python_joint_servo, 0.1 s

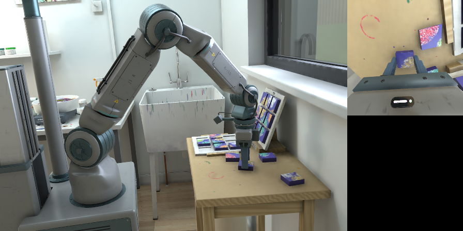R joints 19 32 32 109 -24 45 -128, 540 43 22, 0 0 -100, 44 90 0, 47. Torso joints 434. Camera 201 -848 434, 12 96 -25, 99 -14 -8
arm.servo_j([0.338, 0.567, 0.553, 1.897, -0.416, 0.788, -2.242])
arm.gripper.move(0.047)
torso.move(0.434)

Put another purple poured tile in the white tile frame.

arm.servo_j([0.348, 0.540, 0.568, 1.883, -0.393, 0.826, -2.250])
arm.gripper.move(0.042)
